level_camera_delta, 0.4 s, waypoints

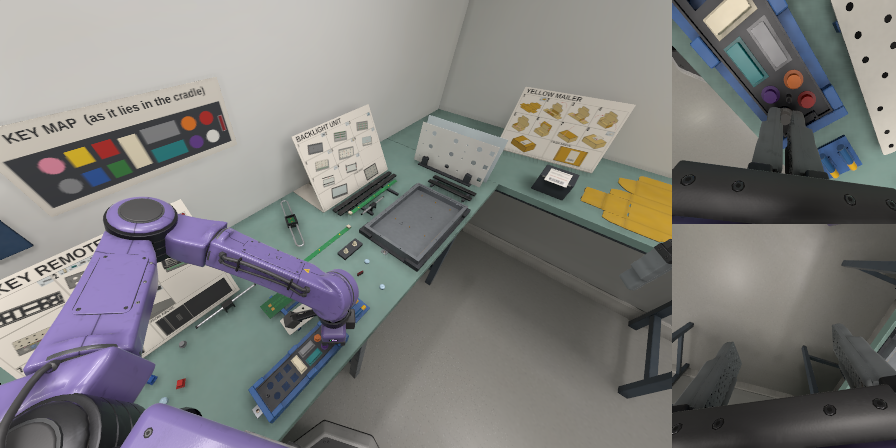R 537 355 207, 0 100 0, -97 0 24, 94. L -5 626 228, 0 100 0, -1 0 100, 10. Base. Head 14 46. Camera 1520, 0 72 70, 100 0 0

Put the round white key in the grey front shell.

R500500500 L500502500500500500510
